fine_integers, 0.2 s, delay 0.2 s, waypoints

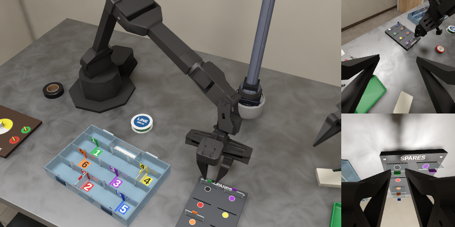R 324 -41 50, 36 -4 -93, 11 99 0, 25. L 282 189 173, 44 -62 -64, -81 -58 0, 66. Camera 796 23 728, -67 -23 -70, -31 95 -1
32440,-4056,5024,1529,27661,-334,2492,28163,18925,17331,22608,-11594,10517,6600

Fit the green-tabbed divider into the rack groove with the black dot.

32948,-4202,5350,1810,27899,-258,2491,28230,18860,17357,22475,-11769,10551,6600
